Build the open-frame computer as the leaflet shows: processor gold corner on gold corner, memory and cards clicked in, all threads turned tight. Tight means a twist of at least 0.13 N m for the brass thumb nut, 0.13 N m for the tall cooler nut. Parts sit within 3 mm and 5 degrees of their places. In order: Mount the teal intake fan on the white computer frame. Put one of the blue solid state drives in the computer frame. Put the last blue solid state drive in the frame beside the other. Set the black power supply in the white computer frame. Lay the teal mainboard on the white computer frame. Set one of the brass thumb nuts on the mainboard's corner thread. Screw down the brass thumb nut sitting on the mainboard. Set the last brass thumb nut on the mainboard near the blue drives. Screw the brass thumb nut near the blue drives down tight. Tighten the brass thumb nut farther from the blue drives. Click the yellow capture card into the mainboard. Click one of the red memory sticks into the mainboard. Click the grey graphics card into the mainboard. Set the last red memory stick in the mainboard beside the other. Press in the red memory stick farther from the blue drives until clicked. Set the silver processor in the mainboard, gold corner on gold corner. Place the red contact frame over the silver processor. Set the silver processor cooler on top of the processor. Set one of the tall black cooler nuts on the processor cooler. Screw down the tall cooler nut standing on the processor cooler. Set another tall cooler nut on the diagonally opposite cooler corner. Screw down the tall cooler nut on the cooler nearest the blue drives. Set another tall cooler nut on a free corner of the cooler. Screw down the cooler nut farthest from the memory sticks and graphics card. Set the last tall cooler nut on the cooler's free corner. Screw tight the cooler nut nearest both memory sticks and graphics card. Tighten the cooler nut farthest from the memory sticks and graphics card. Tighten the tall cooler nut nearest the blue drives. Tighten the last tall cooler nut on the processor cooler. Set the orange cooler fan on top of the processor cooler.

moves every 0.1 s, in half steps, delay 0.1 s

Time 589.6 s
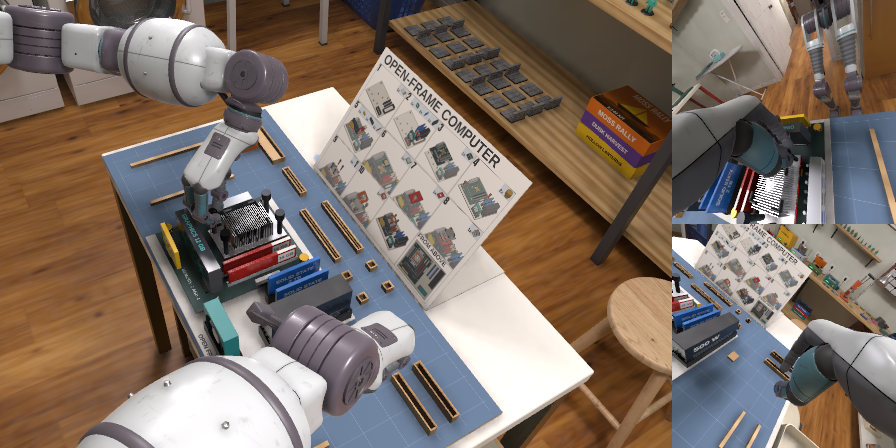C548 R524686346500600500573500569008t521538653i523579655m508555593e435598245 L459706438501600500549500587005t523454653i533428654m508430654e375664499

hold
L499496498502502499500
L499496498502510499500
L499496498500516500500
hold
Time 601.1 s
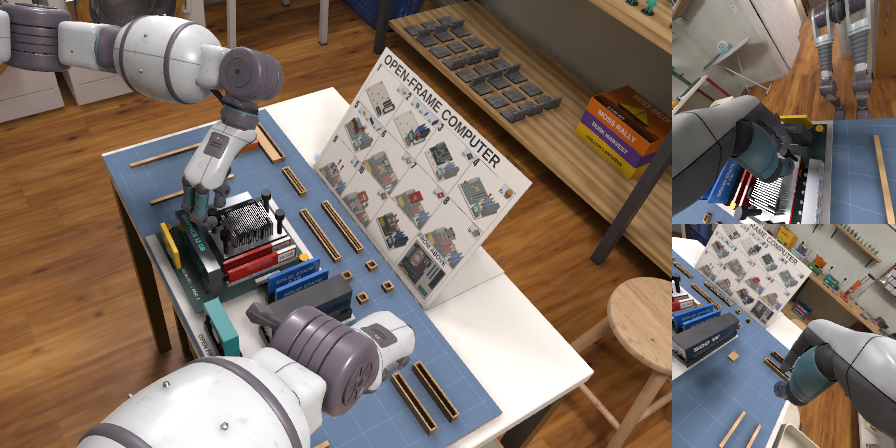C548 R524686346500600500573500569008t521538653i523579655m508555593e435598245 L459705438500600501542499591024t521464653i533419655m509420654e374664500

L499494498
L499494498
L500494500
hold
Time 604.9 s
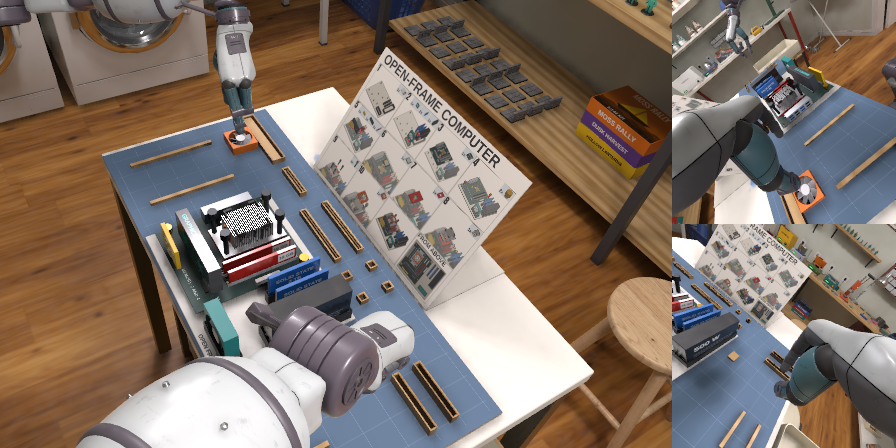C548 R524686346500600500573500569008t521538653i523579655m508555593e435598245 L462698503500600500460500592049t522491654i522397655m509445593e347656522

L503560547502482499500
L504578520
L504580505
L501562498
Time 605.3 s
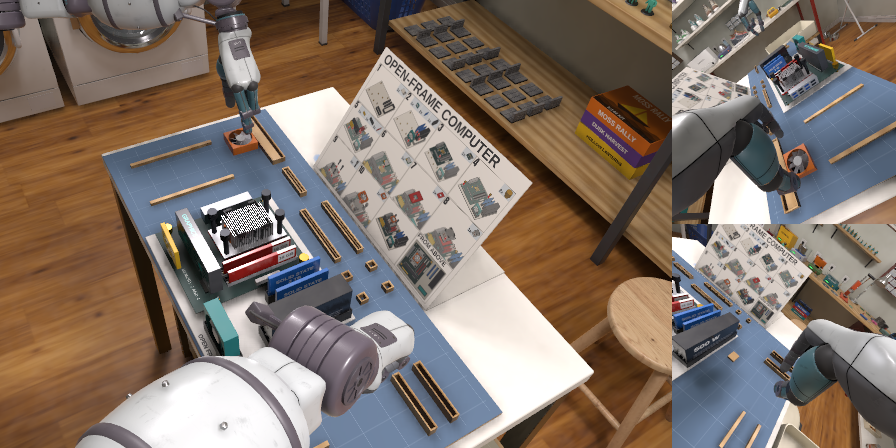C548 R524686346500600500573500569008t521538653i523579655m508555593e435598245 L463711509499600500452499588049t522490654i522396655m509445593e345659521

L499534498
L498514499
hold
L500500500
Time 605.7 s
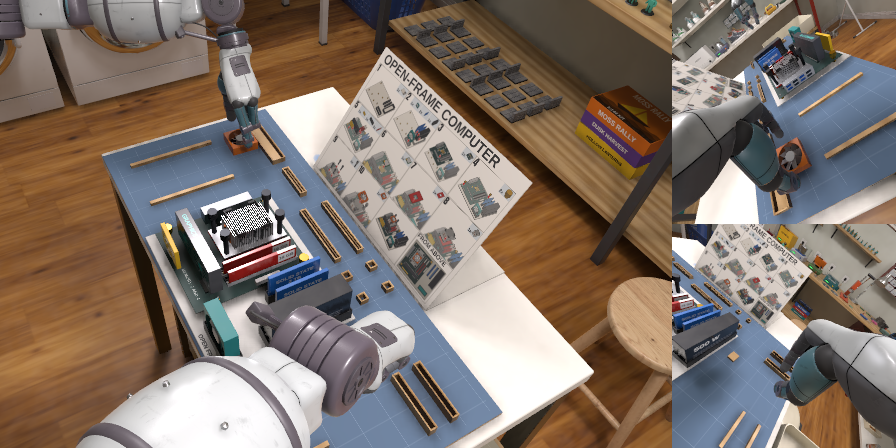C548 R524686346500600500573500569008t521538653i523579655m508555593e435598245 L462717509500600501453499588049t522490654i522396655m509445593e345663520

hold
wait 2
L502512499500498500500
L504522499
L502530499
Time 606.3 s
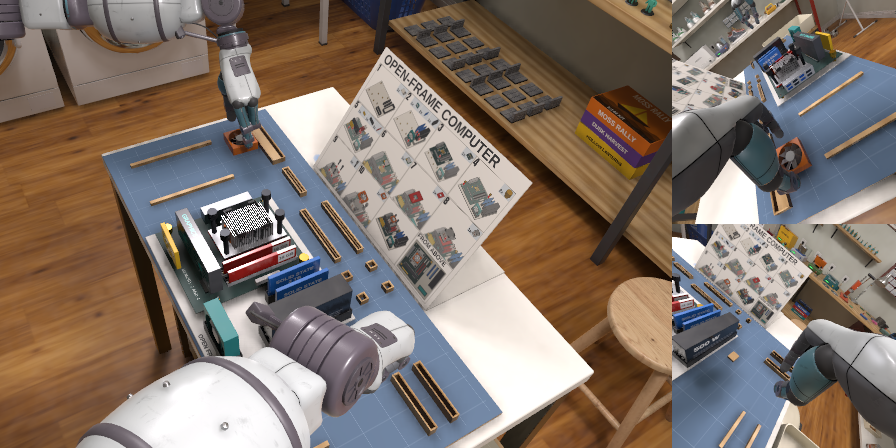C548 R524686346500600500573500569008t521538653i523579655m508555593e435598245 L463718509500600501452499588049t522490654i522396655m509445593e345663519

L502526501
L500516500
hold
L500500500
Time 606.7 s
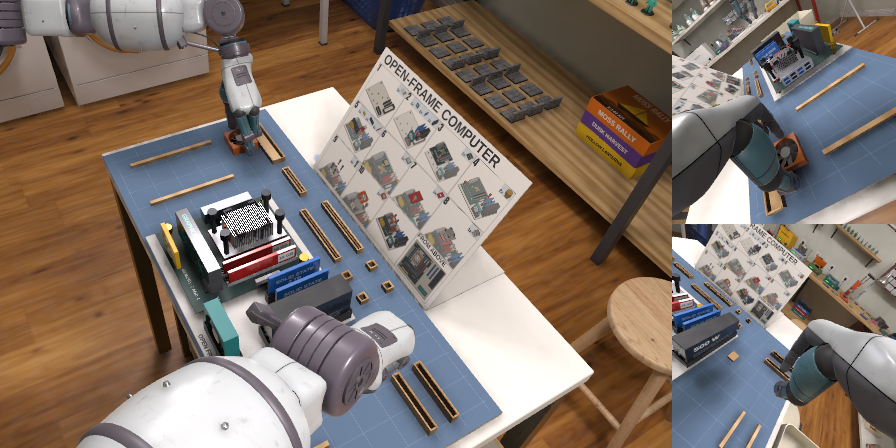C548 R524686346500600500573500569008t521538653i523579655m508555593e435598245 L463723509500600501452499588049t522490654i522396655m509445593e345665518

hold
Li500502500
Lt500496500i500505500
hold
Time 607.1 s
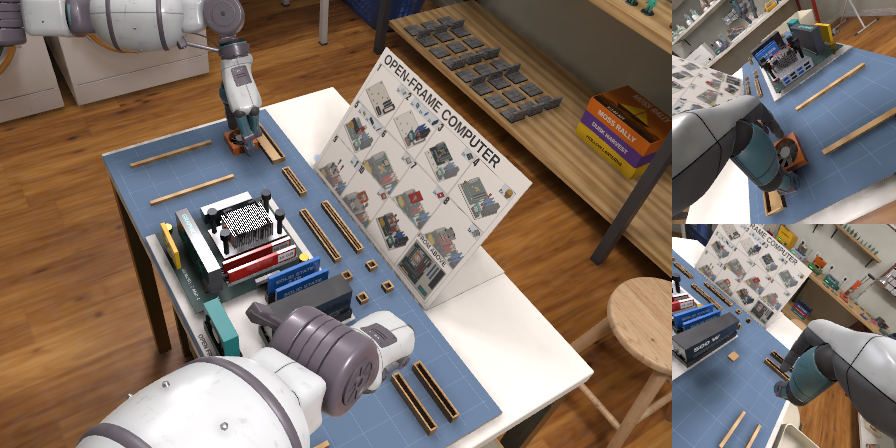C548 R524686346500600500573500569008t521538653i523579655m508555593e435598245 L463723509500600501452499588047t522489654i522398655m509445593e345665518

Li500505500
Lt500497500i500505500
Lt500496500i500505500
Li500505500
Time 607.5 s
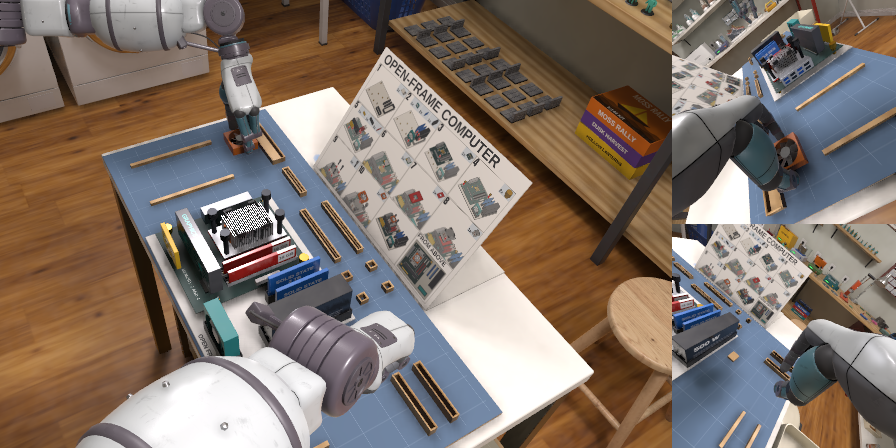C548 R524686346500600500573500569008t521538653i523579655m508555593e435598245 L463723509500600501452499588040t522485654i522404655m509445593e345665518

Lt500496500i500505500
Lt500496500i500505500
Lt500500499i500501500
Lt500495499i500505499m500500499
Lt500489499i501511499m500501496
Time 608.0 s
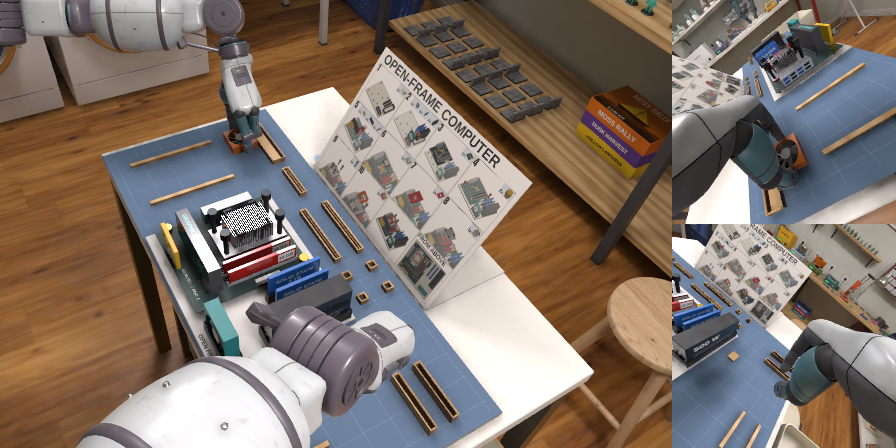C548 R524686346500600500573500569008t521538653i523579655m508555593e435598245 L463723509500600501452499588036t522483654i522407655m509446593e345665518

Lt501485499i502514498
Lm500500496
Lt501484498i502515497m500500496
Lm500500496
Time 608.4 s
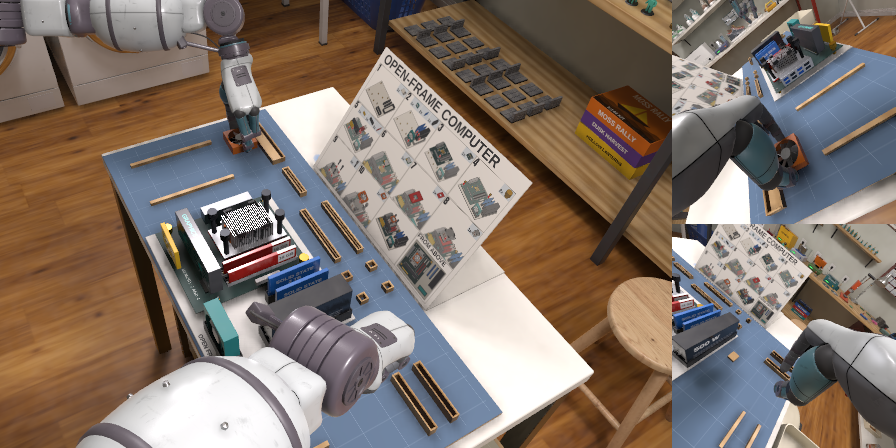C548 R524686346500600500573500569008t521538653i523579655m508555593e435598245 L463723509500600501452499588034t522481653i522408655m509446588e345665518

Lm500500496
L500498500m500500496
L500488500e498490507
L499472498m500500496e498484509
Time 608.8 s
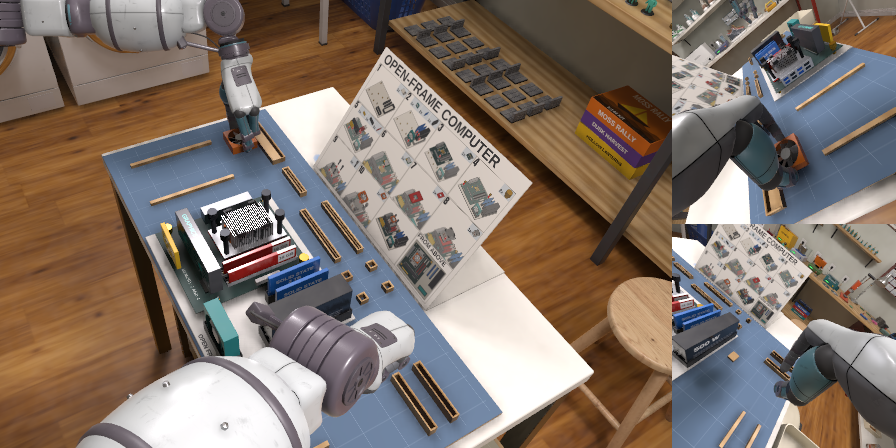C548 R524686346500600500573500569008t521538653i523579655m508555593e435598245 L463723509500600501452499588034t522481653i522408655m509446583e345665519

L502448491e499480511
L504430478e501478510
L506432448500498500500m500498498e504482507
L511442418
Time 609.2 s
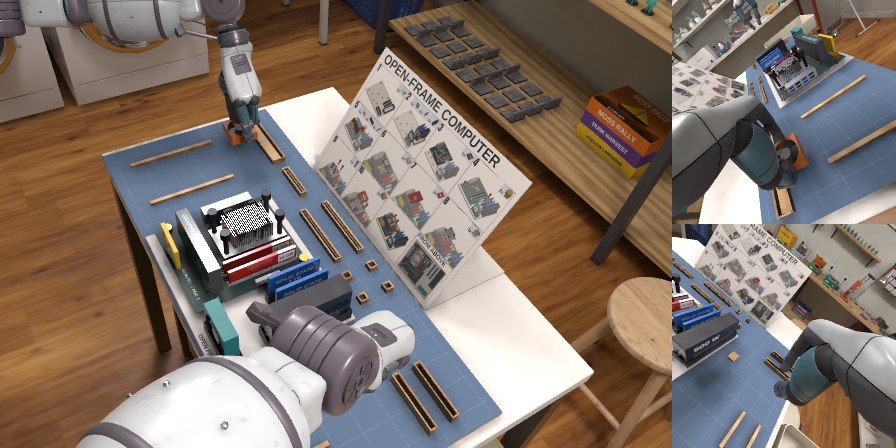C548 R524686346500600500573500569008t521538653i523579655m508555593e435598245 L463713507500600501452499588034t522481653i522408655m509446580e345662520

L515454394
L517462378498498501500
L519464374e531504485
L519464372498498501500e538500481
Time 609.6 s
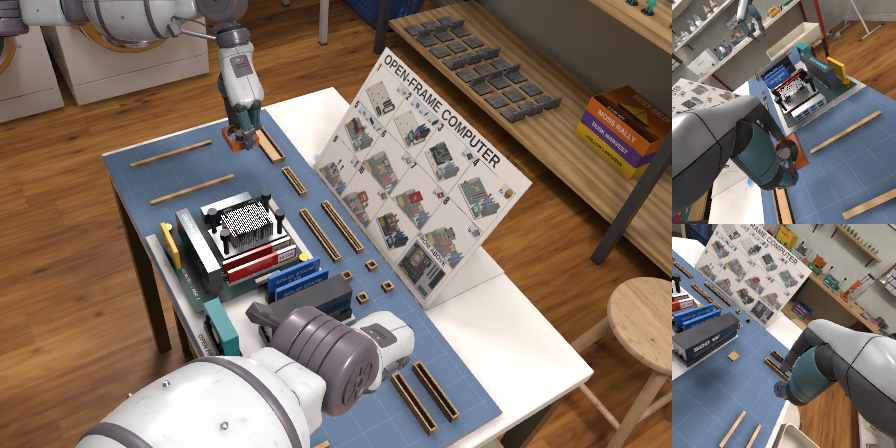C548 R524686346500600500573500569008t521538653i523579655m508555593e435598245 L467702482500600501450499587035t522481653i522408655m509444578e350661518

L517462374500498500500e541500477
L517462374e546502472
L517466380e547502469
L516470391498498501500e545500468
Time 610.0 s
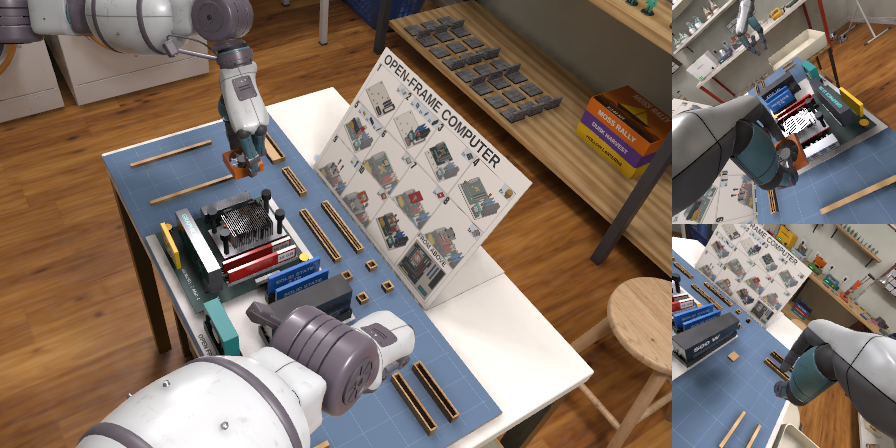C548 R524686346500600500573500569008t521538653i523579655m508555593e435598245 L471695459500600502449499586035t522481653i522408655m509444578e357661514

L512484413
L507500438
L503530466
L502550485499500498500
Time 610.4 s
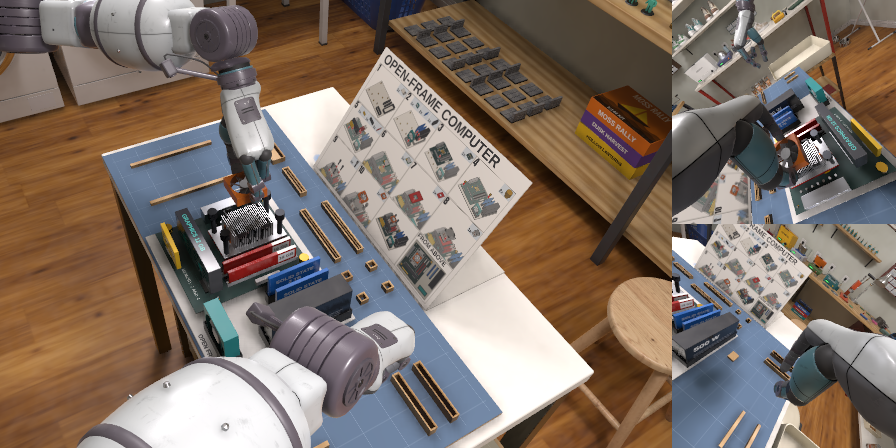C548 R524686346500600500573500569008t521538653i523579655m508555593e435598245 L474692439499600501448499586035t522481653i522408655m509444578e366663507

L501552498
L500536500
L500516500
hold
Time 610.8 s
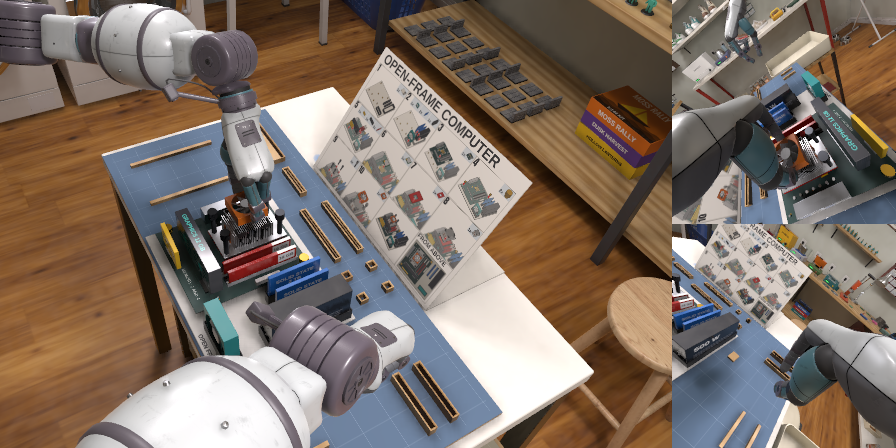C548 R524686346500600500573500569008t521538653i523579655m508555593e435598245 L474701438500600501448499586035t522481653i522408655m509444578e364666506

hold
hold
hold
L499504498498500501500
L501506498498498501500
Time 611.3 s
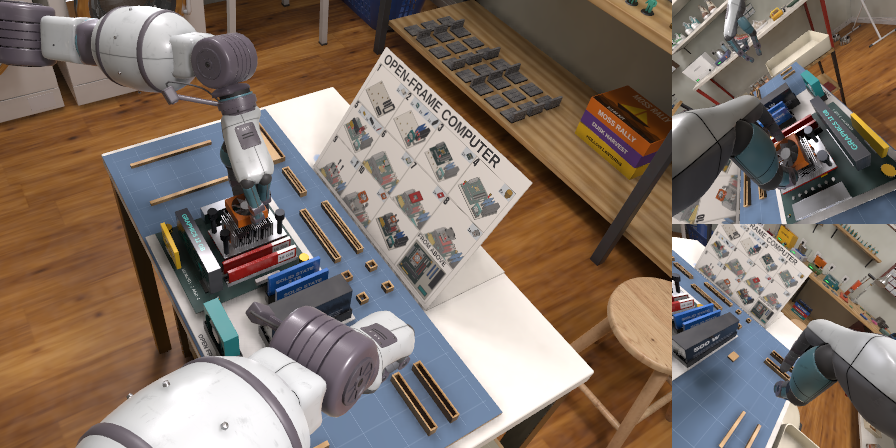C548 R524686346500600500573500569008t521538653i523579655m508555593e435598245 L474702438500600501448499586035t522481653i522408655m509444578e364667506

L501506498
hold
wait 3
L500502500
L500506500500502500500
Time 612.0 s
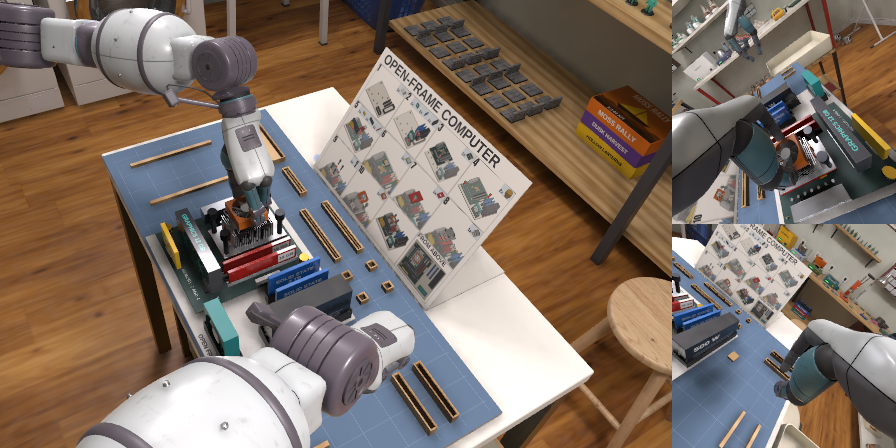C548 R524686346500600500573500569008t521538653i523579655m508555593e435598245 L475703437500600500448500585035t522481653i522408655m509444578e364667506

L499510498
L499510498
L500510500
L501508502
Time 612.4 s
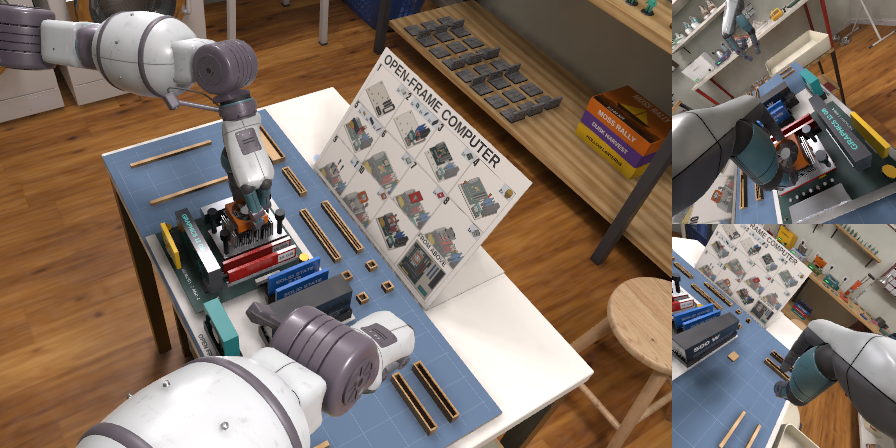C548 R524686346500600500573500569008t521538653i523579655m508555593e435598245 L475704437500600500448500586035t521481653i522408654m509444578e364668505

L500508500
hold
hold
L500500500
hold
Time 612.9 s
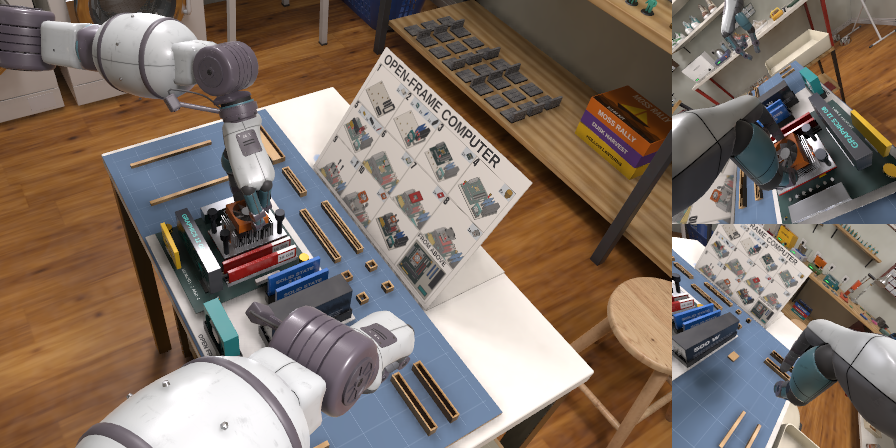C548 R524686346500600500573500569008t521538653i523579655m508555593e435598245 L475705437500600500448500586034t521481653i522408654m509444578e364668505

hold
hold
hold
Lt501489499i501511499
Lt500497500i500503500
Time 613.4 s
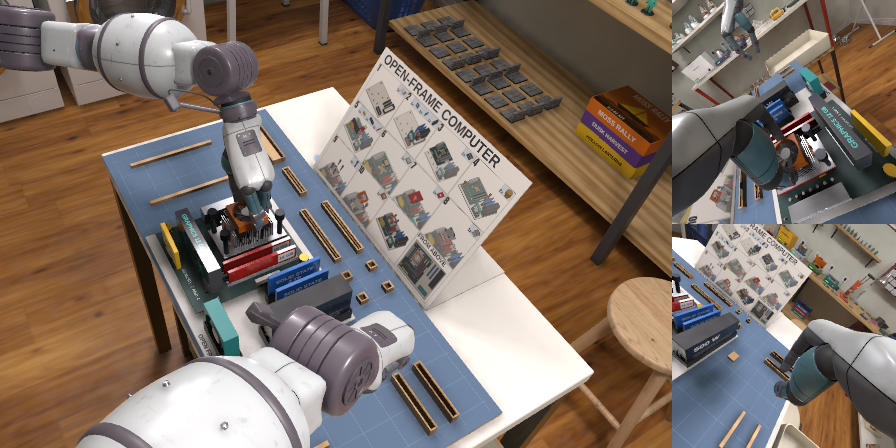C548 R524686346500600500573500569008t521538653i523579655m508555593e435598245 L475705437500600500448500586035t521481653i522408655m509444578e364668505

Lt500501500i500499500
hold
Lt500501500
Lt500501500i500499500
Lt500503500i500497500
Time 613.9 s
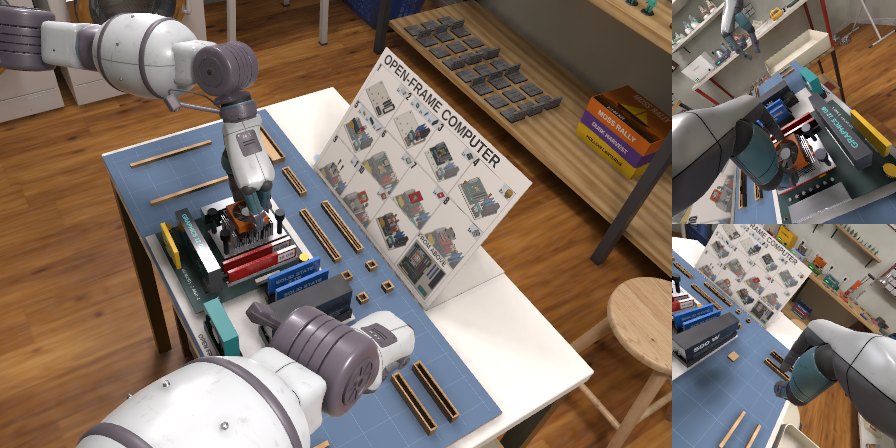C548 R524686346500600500573500569008t521538653i523579655m508555593e435598245 L475705437500600500448500586038t521483653i522406655m509444578e364668505

Lt500507500i500491500m500501505
Lt500506500i500491500m500501507
Lt500503500i500494500m500500507
Lt500499500m500500508
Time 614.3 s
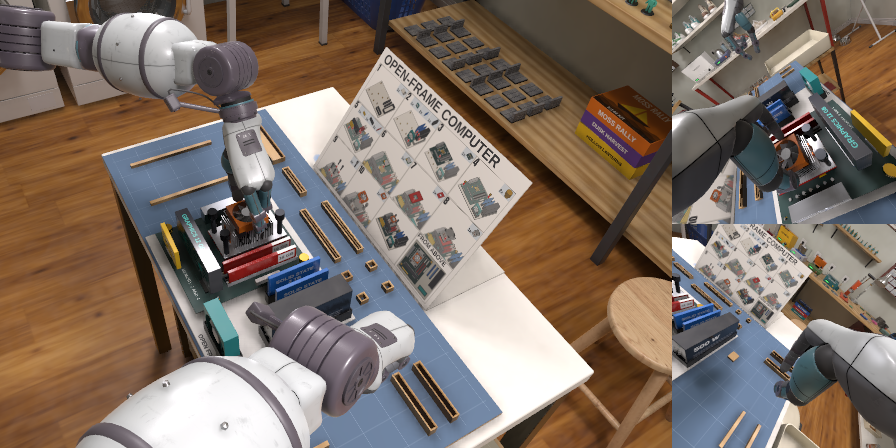C548 R524686346500600500573500569008t521538653i523579655m508555593e435598245 L475705437500600500448500586047t521489653i521398655m509445584e364668505

Lm500500507
Lm500501506
hold
hold
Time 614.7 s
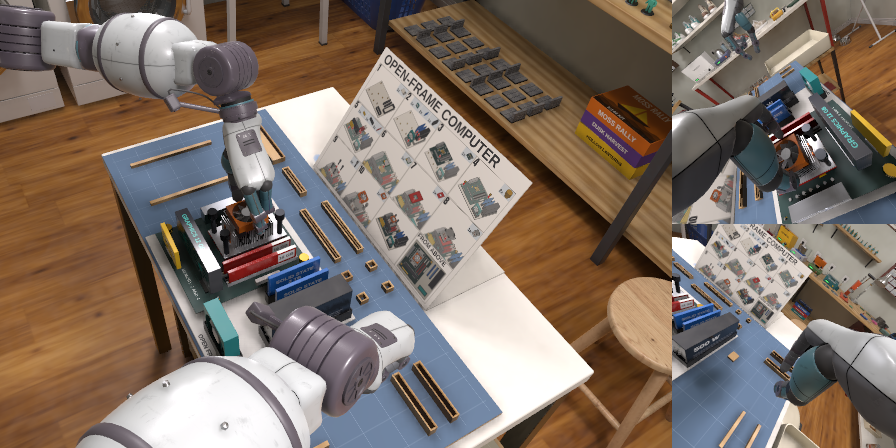C548 R524686346500600500573500569008t521538653i523579655m508555593e435598245 L475705437500600500448500586046t521488653i521397655m509445591e364668505

L500492500
L498480501
L491456505
L481436514
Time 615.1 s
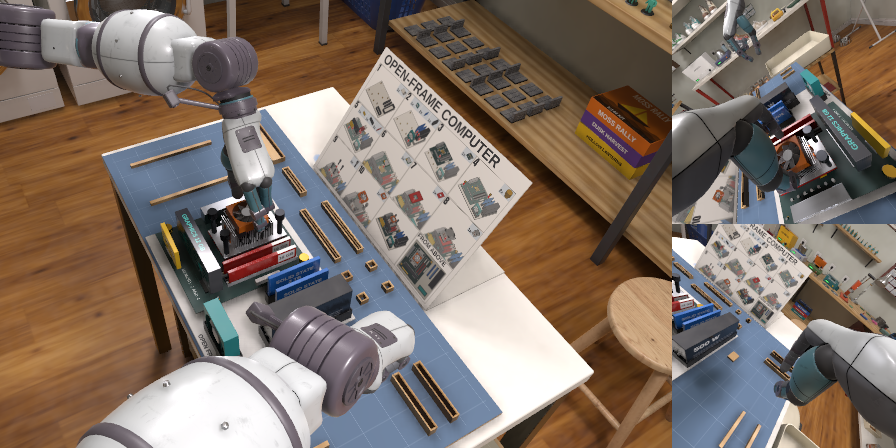C548 R524686346500600500573500569008t521538653i523579655m508555593e435598245 L474701438500600500448500586046t521488653i521397655m509446593e364667506

L460430533
L437436550
L420438563
L413440567e422466560
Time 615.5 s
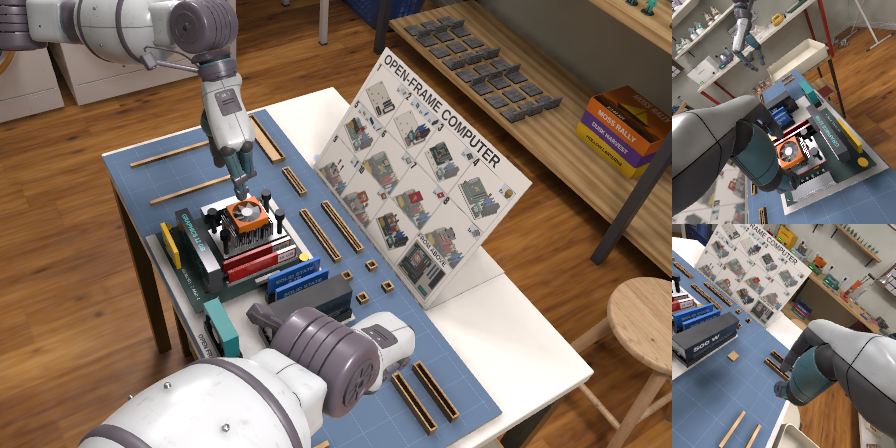C548 R524686346500600500573500569008t521538653i523579655m508555593e435598245 L462686447501600501448500586046t521488653i521397655m509446593e354662516

L411440568
L415442566
L425452557
L441460547
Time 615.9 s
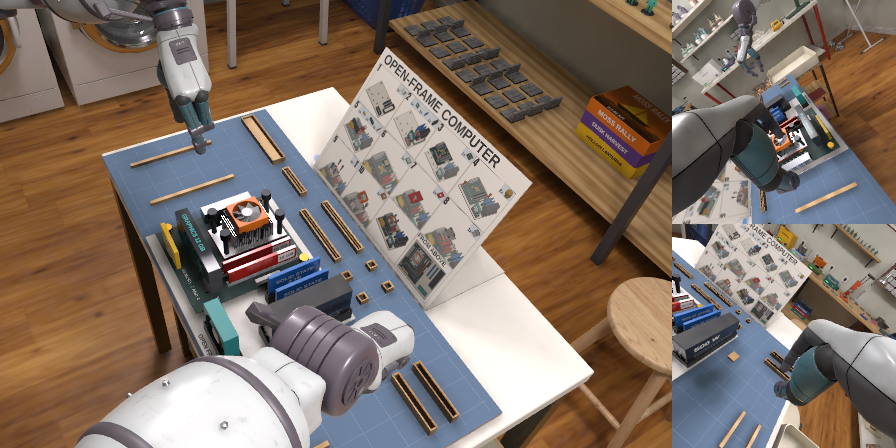C548 R524686346500600500573500569008t521538653i523579655m508555593e435597245 L444674460501600501448500586046t521488653i521397655m509446593e337655526

L460474533
L475484520
L488494508
hold
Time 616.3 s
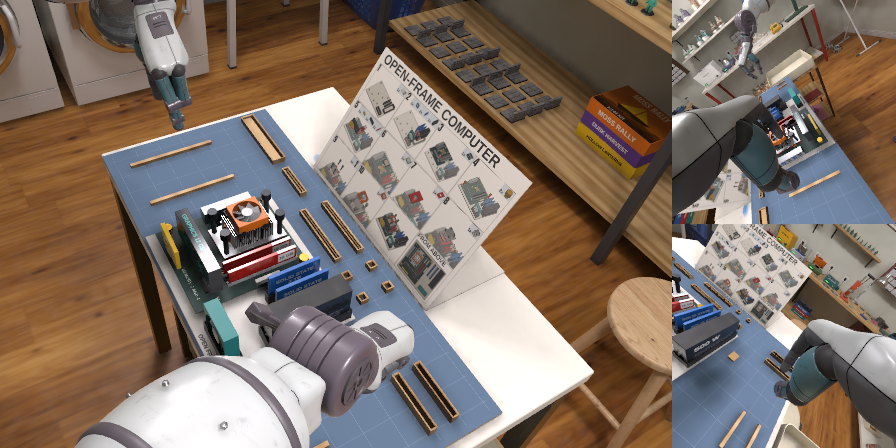C548 R524686346500600500573500569008t521538653i523579655m508555593e435597245 L438670464500600500448500586046t521488653i521397655m509446593e331652529

hold
hold
L501500502
hold
hold
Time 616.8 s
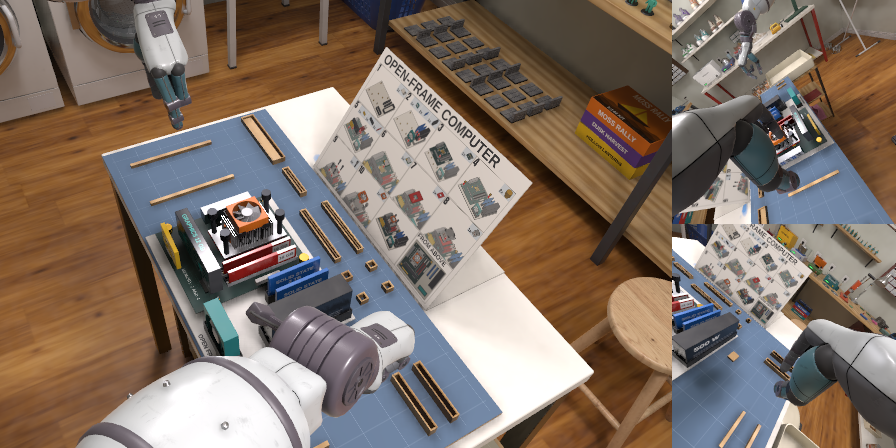C548 R524686346500600500573500569008t521538653i523579655m508555593e435597245 L438670465500600500448500586046t521488653i521397655m509446593e331652529

hold
hold
hold
hold
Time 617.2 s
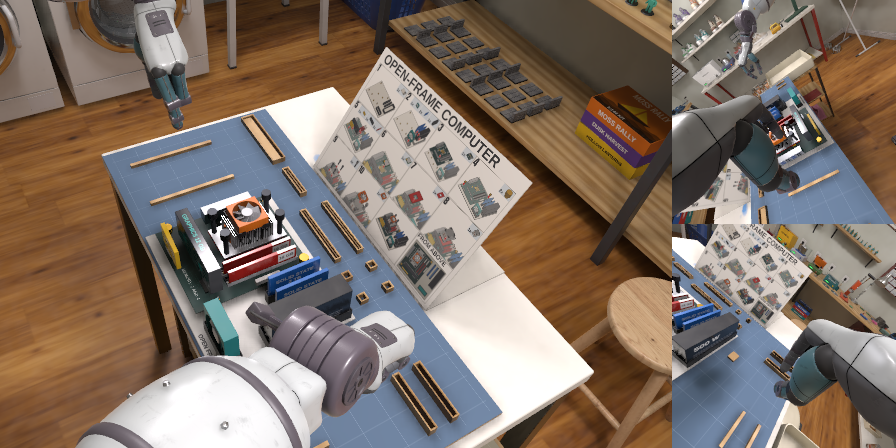C548 R524686346500600500573500569008t521538653i523579655m508555593e435597245 L438670465500600500448500586046t521488653i521397655m509446593e331652529

hold
hold
hold
hold
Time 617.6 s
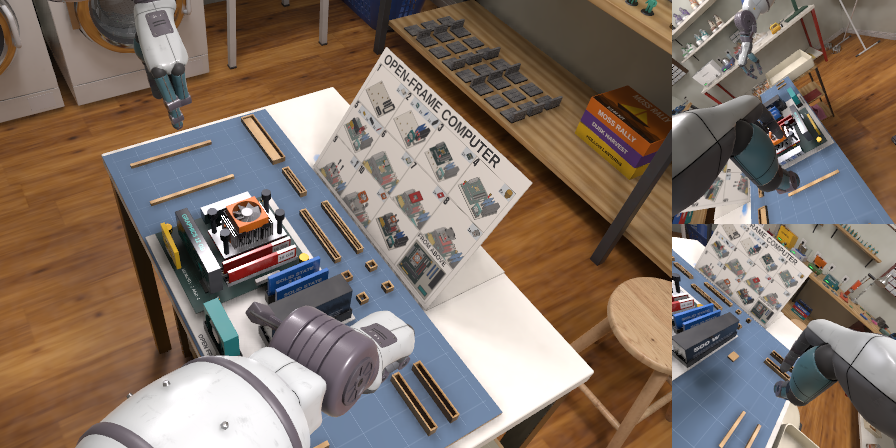C548 R524686346500600500573500569008t521538653i523579655m508555593e435597245 L438670465500600500448500586046t521488653i521397655m509446593e331652529

done
